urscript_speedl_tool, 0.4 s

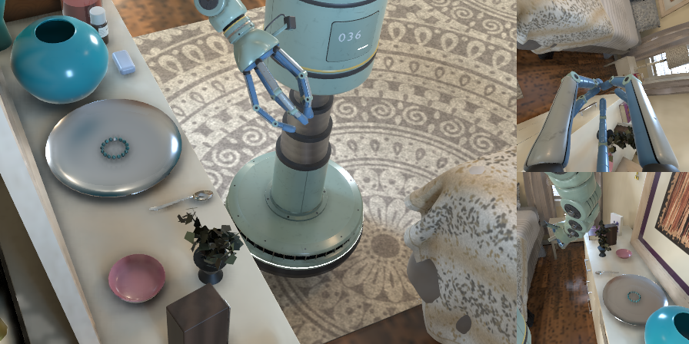R 152 1049 1071, 64 53 -55, -61 -9 -79, 38, tips 0 -11 193, 3 -1 189, 18 25 194, -20 27 194, -11 -4 192. Camera 1275, 4 75 66, 100 -6 0

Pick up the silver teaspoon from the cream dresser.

speedl(in_tool([-0.079, 0.078, -0.041, 0.02, -0.57, -0.42]), a=5)
rq_move(211)
set_thumb([0.000, 0.000, 0.000])
set_index([-0.015, 0.005, -0.018])
set_middle([0.000, -0.004, -0.002])
set_ring([0.003, -0.004, -0.002])
set_little([0.000, 0.000, 0.000])
